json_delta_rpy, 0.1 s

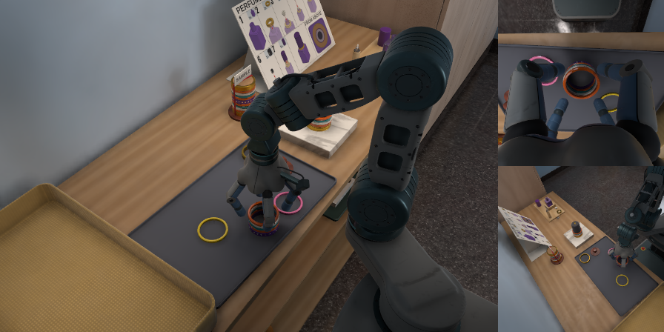R 438 -41 67, 0 0 -100, 72 70 0, 82, tips 0 -50 158, 51 0 157, 0 50 157, -51 0 157. Base. Camera 56 508 843, 44 -57 -69, -81 -59 -2

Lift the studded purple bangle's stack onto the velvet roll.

{"arm": {"position": {"x": 0.0, "y": 0.0, "z": -3.5}}}
